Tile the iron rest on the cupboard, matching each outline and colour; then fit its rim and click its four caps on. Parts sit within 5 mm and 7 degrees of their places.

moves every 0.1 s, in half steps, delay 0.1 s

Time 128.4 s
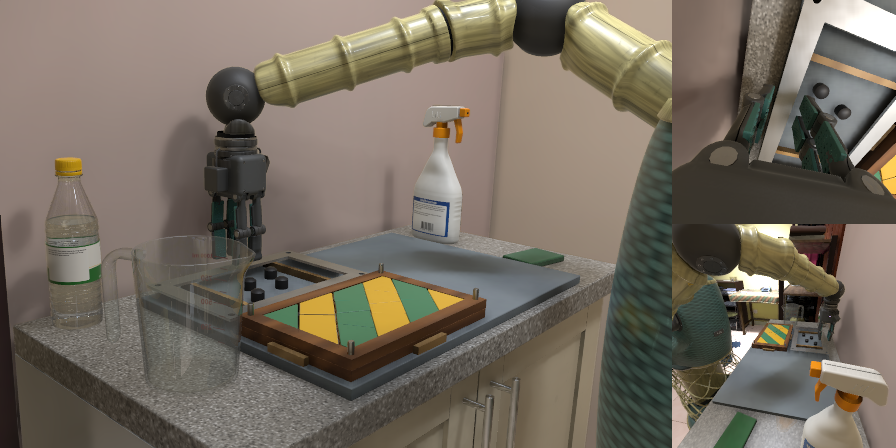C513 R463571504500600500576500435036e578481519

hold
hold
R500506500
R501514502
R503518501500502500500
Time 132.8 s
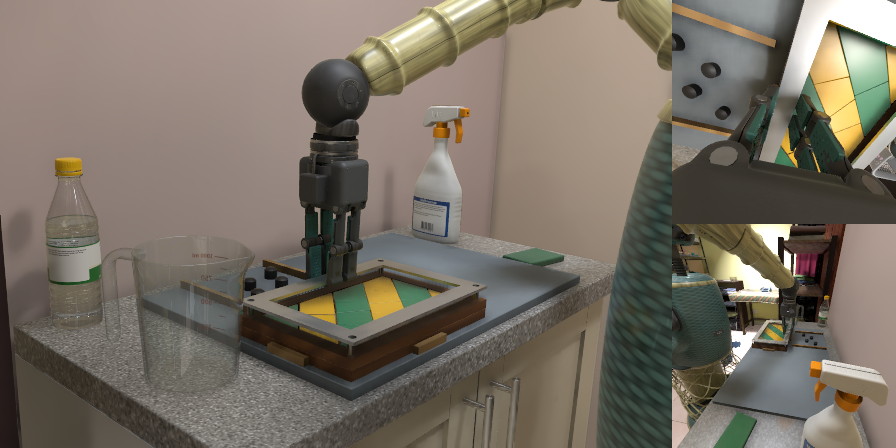C513 R500568472500600500576500435025e600461518

R499510498
R500510500
R502506499
hold
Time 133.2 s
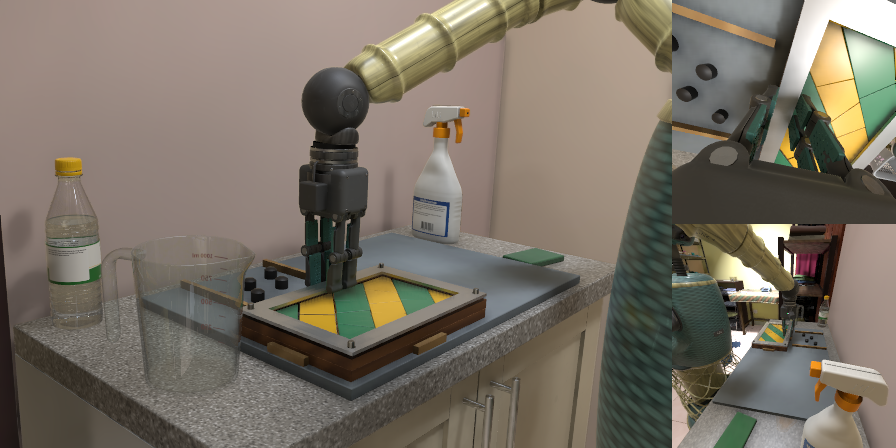C513 R500571472500600500576500435025e599462518

hold
hold
R500500500500500500510
R500500500500500500507
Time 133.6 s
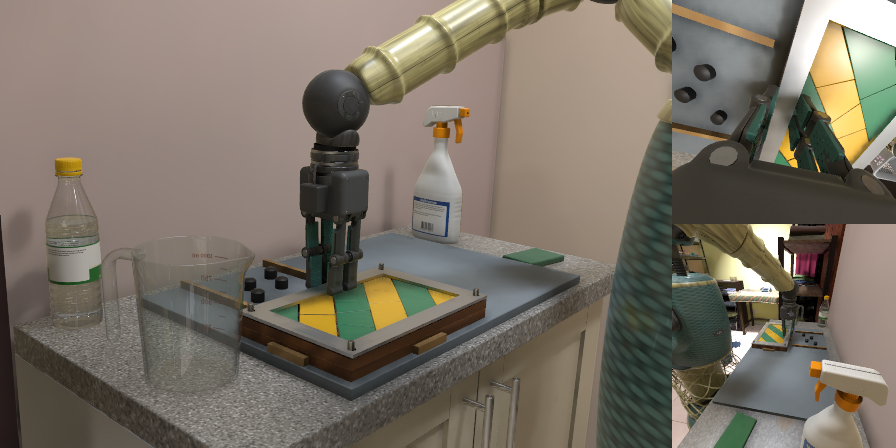C513 R500571472500600500576500435025e600462518

hold
hold
R499494498
R499484498
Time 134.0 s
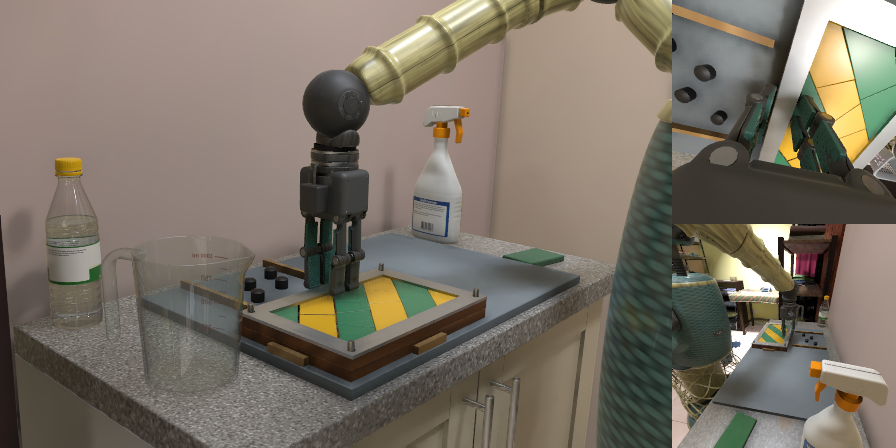C513 R500571472500600500576500435032e600462518

R494472506500504500500e506494500
R483464518502510499500e506494498
R469470533502514499500
R453484549500516500500
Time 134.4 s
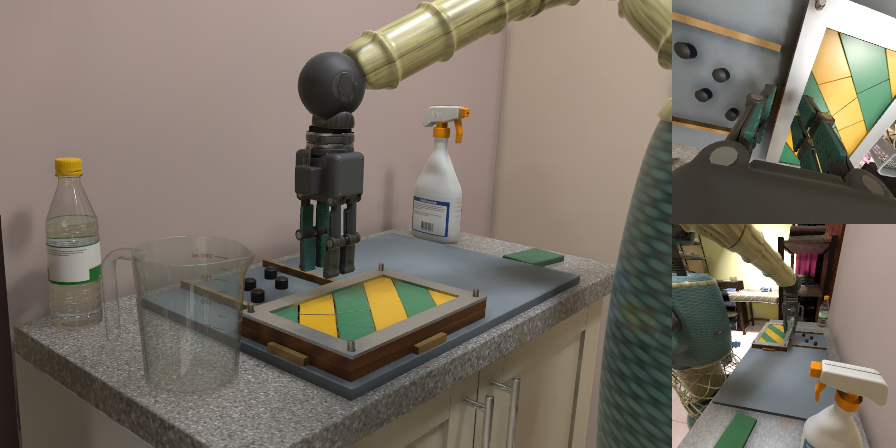C513 R498564475500600500573500431032e601460517

R443496560500516500500
R440502563500514500500e468526506
R447508552500514500500e470526505
R462520539500516500500e473522502
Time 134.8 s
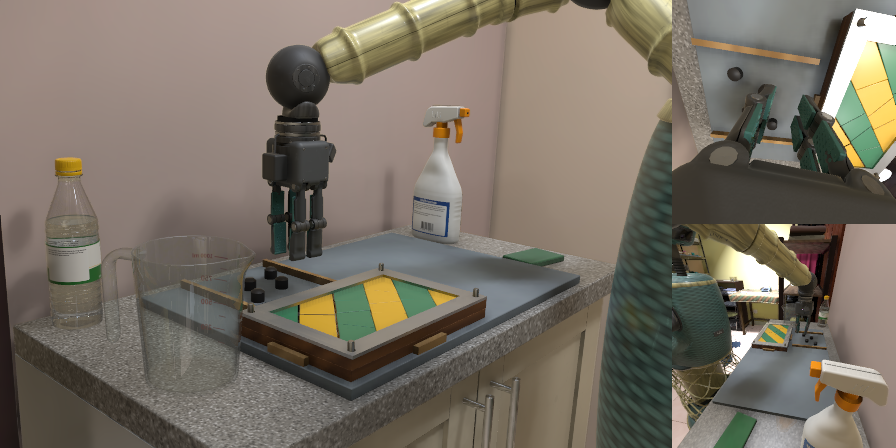C513 R486563487501600500564499423032e596464518

R478526524503514501500e479516500
R490528509503510501500e487508500
R498522501501506502500
R500516500
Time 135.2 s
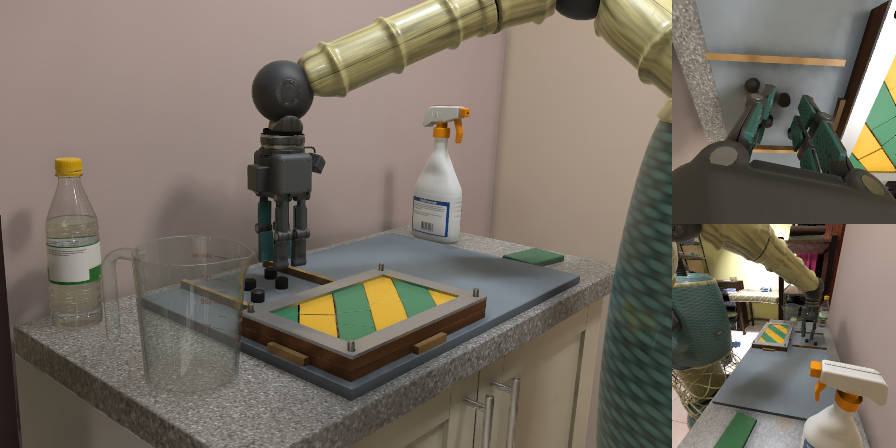C513 R481569492500600500557500418032e591468518

R500510500
hold
hold
hold
R502510499
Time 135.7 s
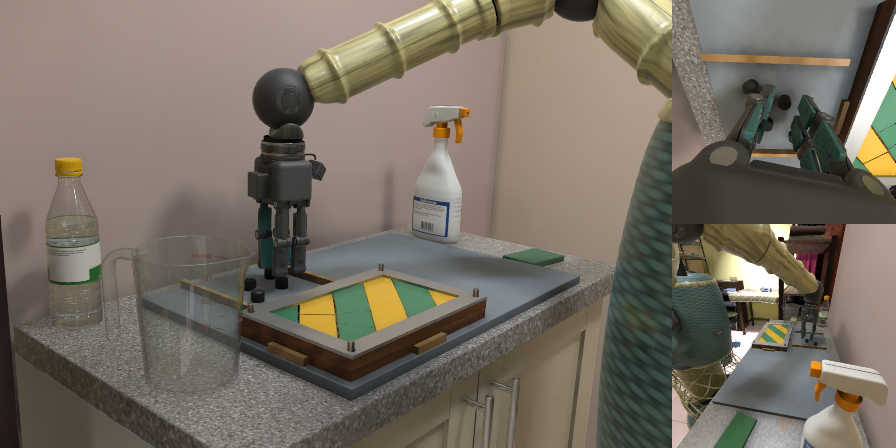C513 R481571492500600500556500417032e590468518

R501520497
R499524498
R500524500
R500516500
